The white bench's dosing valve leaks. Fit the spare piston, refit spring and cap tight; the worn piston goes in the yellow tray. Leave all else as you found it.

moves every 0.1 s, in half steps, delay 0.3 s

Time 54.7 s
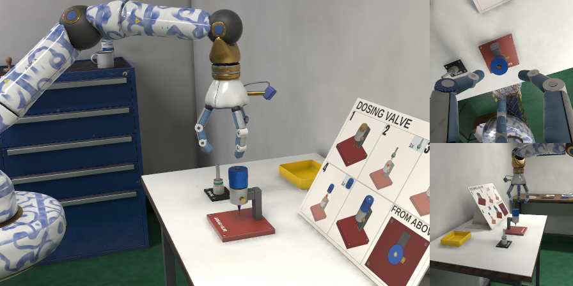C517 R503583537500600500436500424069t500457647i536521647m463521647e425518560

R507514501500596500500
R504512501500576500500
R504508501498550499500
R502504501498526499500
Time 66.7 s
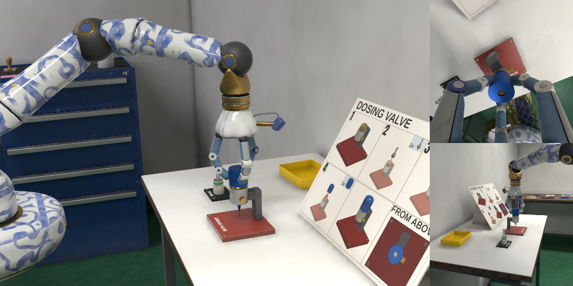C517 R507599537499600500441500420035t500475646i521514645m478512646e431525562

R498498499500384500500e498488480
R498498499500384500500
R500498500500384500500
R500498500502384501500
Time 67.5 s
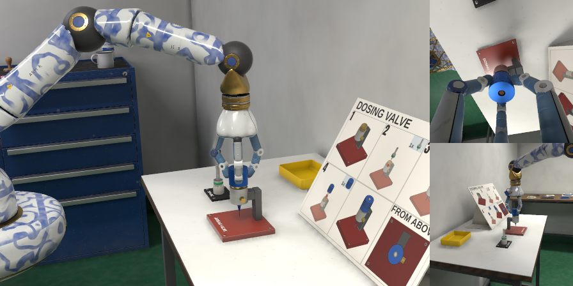C517 R507599537499600500591501458035t500475646i522513646m478513645e429518551

R500498500500386500500
R498498499502384501500
R498498499500384500500
R498498499500384500500
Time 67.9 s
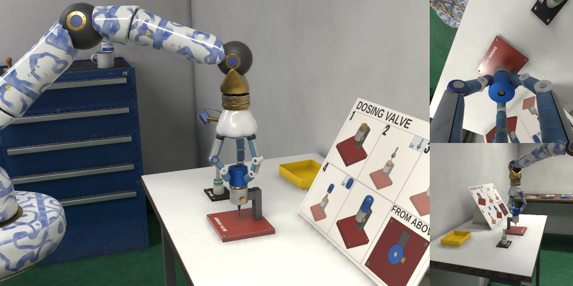C517 R507599537499600500590501543035t500475646i522513645m478513645e429516546

R497498500500384500500
R498498499500384500500
R498498499502384501500e499498482
R498498499502384501500i472479481m529483481
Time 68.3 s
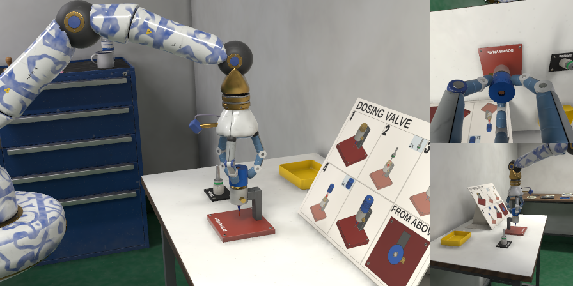C517 R507599537499600500524500597035t500475646i522514646m478513646e429515541

R498498499500384500500
R498498499501384498500
R498498499500384500500
R498498499500392500500
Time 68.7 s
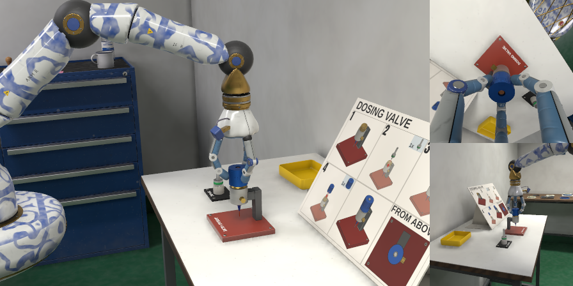C517 R507598538499600500440499580035t500475646i522513646m478512646e429515536

R498498499500434500500
R498498499500478500500
R498498499500496500500
hold
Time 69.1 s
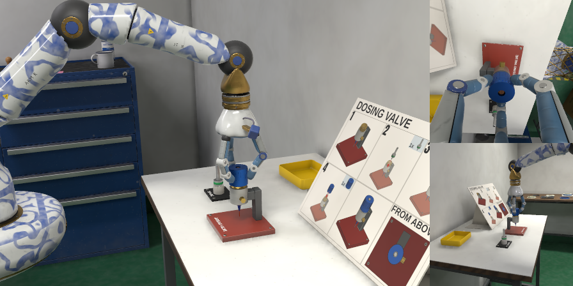C517 R507598538499600500401499517035t500475646i522513646m478512646e429514531

hold
R498498499500502500500t500520491i478484487m523487487
R498498499500504500500t500507498i492494497m508495497
R498498499500508500500t500499500i500501500m499500500
R498498499500518500500t500499500i501501500m499500500
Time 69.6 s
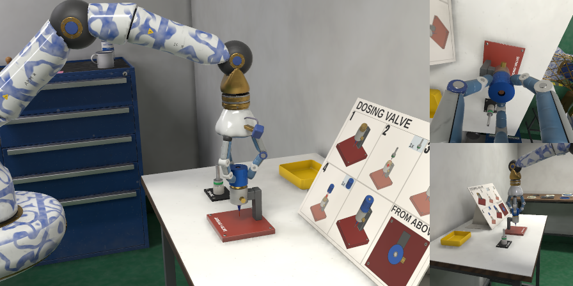C517 R507598538500600500400500507035t500475646i522513645m478512646e429514530

R498500499500556500500t500499500i501501500m499501500
R500500500500594500500t500499500i502501500m499501500
R500500500500610500500t500497500i503502500m497501500
R500500500502612501500t500497499m497501499e500504528
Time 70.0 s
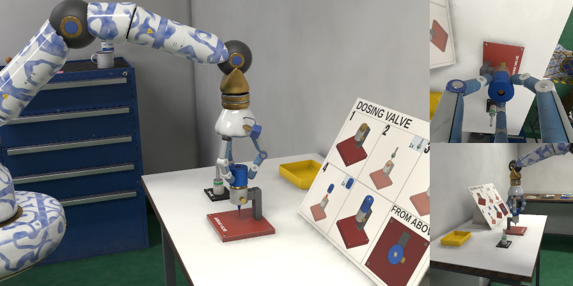C517 R507598538500600500401500514039t500472647i523514646m476513646e429514531

R500498500502612501500
R500498500499614502500i501501500m499501500
R500500500499614502500t500499501i502500501m499501501
R502500501500612500500t500499501
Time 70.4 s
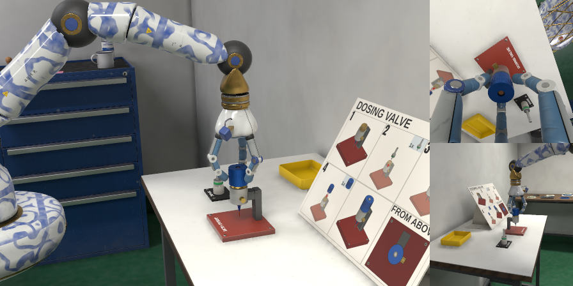C517 R507598537500600500431500573044t500470647i525515646m474515646e429514535

R500500500500612500500
R500500500500614500500t500499500i501500500
R500500500500612500500
R499500502499612502500
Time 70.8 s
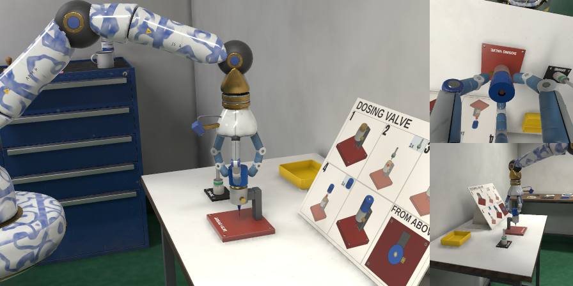C517 R507598537499600501521500598048t500468647i528516647m472516646e429515540

R499500502499612502500
R500500500500612500500e502508530
R501500498500612500500
R500500500500614500500
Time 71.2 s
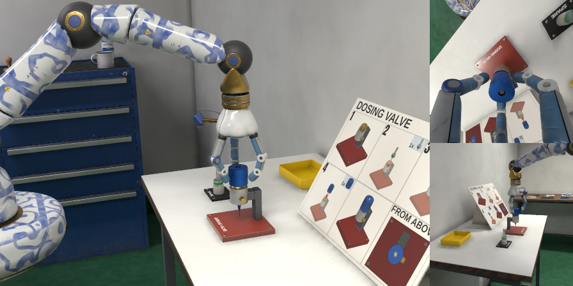C517 R507598538499600500588501547050t500467647i529516647m472516646e429516545

R498500499500612500500
R498500499500612500500
R500500500500614500500
R500500500500614500500
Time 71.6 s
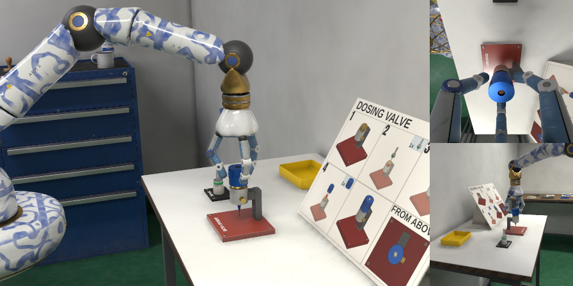C517 R507598538499600501597501474050t500467647i529516647m472516646e429518551

R500500500499612502500e503518528
R500500500499612502500
R502500501498612499500
R500500500498612499500
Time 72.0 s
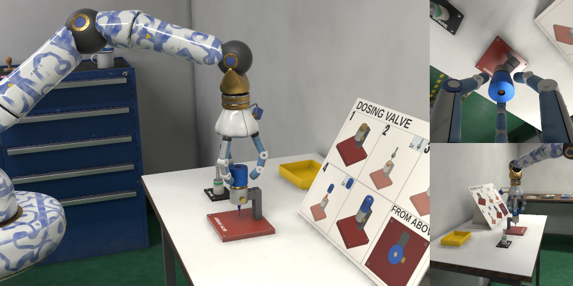C517 R507598537499600501533501406050t500467647i529516647m472516646e430520555

R498500499500614500500
R500500500500612500500
R500500500500612500500e505524522
R500500500500614500500
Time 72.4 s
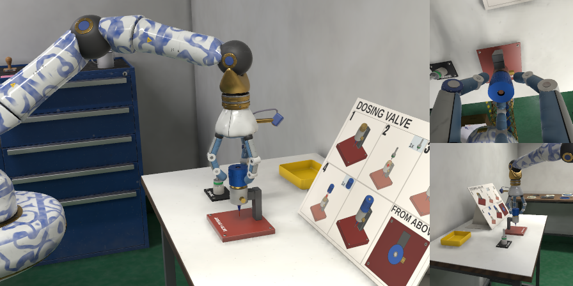C517 R507598537499600500450500413050t500467647i529516647m472516646e430524560

R500500500500612500500
R500498500500606500500
R500500500500566500500
R500500500500522500500
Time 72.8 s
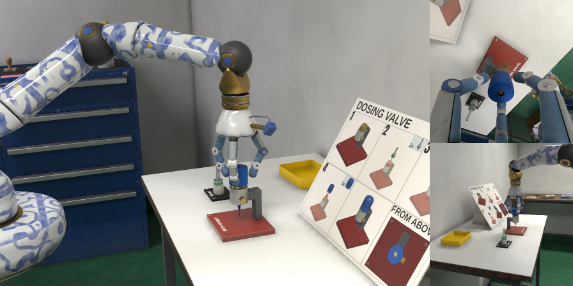C517 R507598537500600501402500482050t500467647i529516647m472516646e431528565

hold
hold
R500500500499498502500t500503500i497499500m502499500
Rt500505500i495498500m504498500
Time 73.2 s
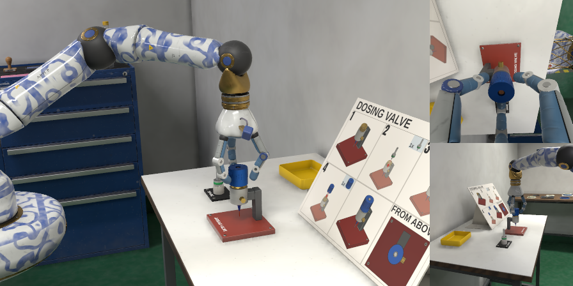C517 R507598537500600501405500532050t500467647i529516647m472516646e432530566

R498500499502496501500t500505500m504498500
Rt500505500i495497500m504498500
R500500500500498500500t500502500i495497500m504497500
R500500500500496500500t500500499i495497500m501499500
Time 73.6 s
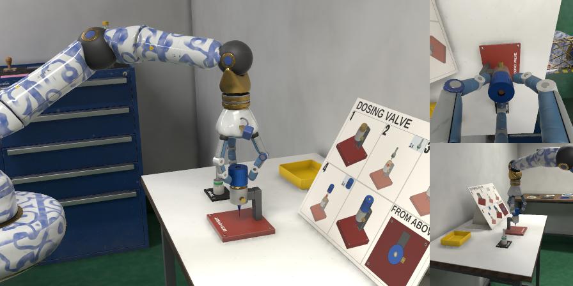C517 R507598537499600500405499531043t500471647i526515647m474515647e432530566

R500500500500490500500t500506498i494496497m506496498
R500500500500482500500t500517493i481489490m518489491
R500500500500462500500t500526488i471483481m530484482
R500498500500440500500t500527486i469481479m532482479
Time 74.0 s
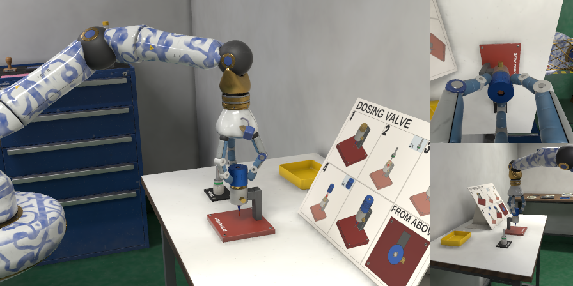C517 R507598537499600501404499528039t500471647i522513647m476514647e432530566

R500498500500416500500t500527487e496488492
R499498502501396498500
R499498502501386498500m531482480
R499496502500382500500
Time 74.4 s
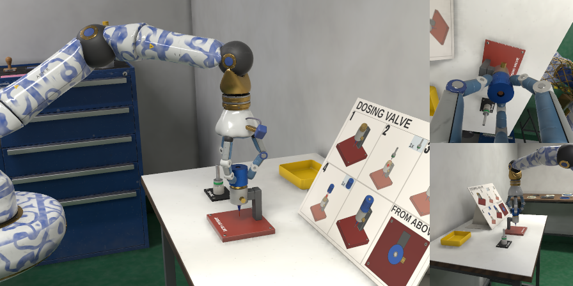C517 R507599537499600500400499492035t500474646i521513646m477513646e432529565

R499496502500384500500e497484482
R497498500500384500500
R497498500500384500500
R497496500502384501500
